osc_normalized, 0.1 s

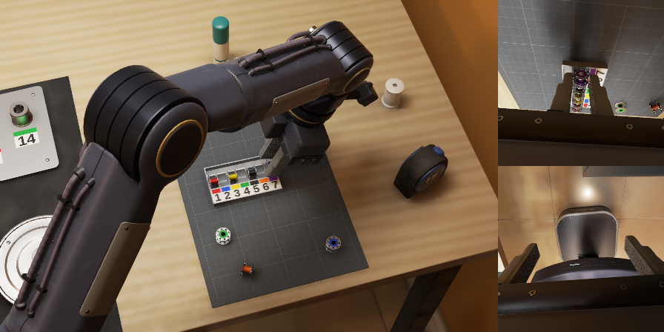R 377 19 215, 0 0 -100, 0 -100 0, 110. L 459 474 37, -32 3 -95, -9 -100 0, 20. Camera 207 -69 1042, 19 47 -86, 94 -35 2

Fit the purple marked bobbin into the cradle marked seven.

[0.000, 0.000, 0.000, 0.000, 0.000, 0.000, -1.00, 0.001, 0.001, -0.015, 0.000, 0.000, 0.000, 0.69]
